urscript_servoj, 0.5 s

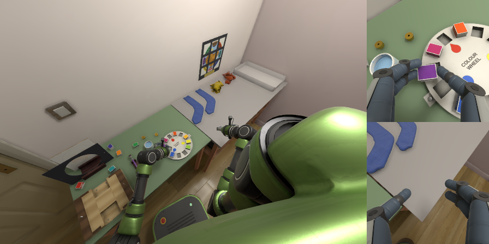R joints 54 -11 130 44 -94 61, 401 -499 942, 52 -48 -71, -51 -84 19, 60, tips 0 -39 145, 12 38 147, -12 38 147. L joints -32 -2 105 32 -66 70, 513 -75 841, 68 -19 -71, -45 -87 -20, 27, tips 0 23 144, 12 -19 145, -12 -23 146. Torso joints 612. Base. Camera 100 -34 1610, 55 -27 -79, -43 -90 0
servoj([0.9395, -0.1875, 2.2726, 0.7596, -1.6408, 1.0595]) # right
rq_move(134) # right
set_thumb([0.000, -0.039, 0.145]) # right
set_index([0.012, 0.038, 0.147]) # right
set_middle([-0.012, 0.038, 0.147]) # right
servoj([-0.5500, -0.0387, 1.8260, 0.5536, -1.1471, 1.2303]) # left
rq_move(200) # left
set_thumb([0.000, 0.023, 0.144]) # left
set_index([0.012, -0.019, 0.145]) # left
set_middle([-0.012, -0.023, 0.146]) # left
set_torso([0.612])
set_base([0.000, 0.000, 0.0000])

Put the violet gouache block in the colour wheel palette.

servoj([0.9406, -0.1877, 2.2725, 0.7606, -1.6413, 1.0587]) # right
set_thumb([0.000, -0.039, 0.146]) # right
servoj([-0.5913, -0.0016, 1.7557, 0.5021, -1.0668, 1.2955]) # left
rq_move(230) # left
set_thumb([0.000, 0.020, 0.144]) # left
set_middle([-0.012, -0.018, 0.145]) # left
set_base([0.000, 0.000, 0.0001])
